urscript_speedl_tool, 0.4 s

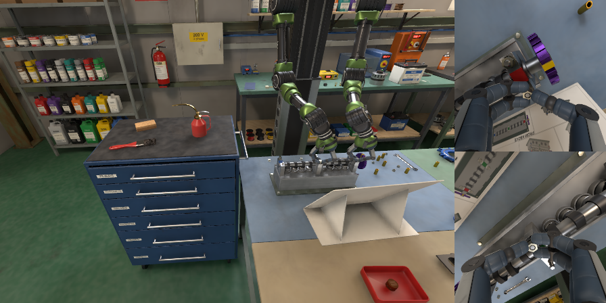R 449 648 858, 0 100 1, -86 -1 52, 3, tips 0 -10 129, 12 10 130, -12 10 130. L 635 648 868, -1 100 2, 85 2 -52, 1, tips 0 9 128, 12 -10 130, -12 -7 129. Base. Camera 802, -1 56 83, 100 2 0

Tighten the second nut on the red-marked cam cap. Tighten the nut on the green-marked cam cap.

speedl(in_tool([0.002, 0.000, 0.000, -0.02, 0.00, -0.24]), a=5) # right
rq_move(240) # right
set_thumb([0.000, -0.021, 0.008]) # right
set_index([0.000, 0.017, 0.006]) # right
set_middle([0.000, 0.017, 0.006]) # right
speedl(in_tool([0.000, 0.000, 0.000, 0.00, -0.02, -0.24]), a=5) # left
rq_move(244) # left
set_thumb([0.000, 0.023, 0.010]) # left
set_index([0.000, -0.028, 0.008]) # left
set_middle([0.000, -0.016, 0.005]) # left
set_base([0.000, 0.000, 0.000])
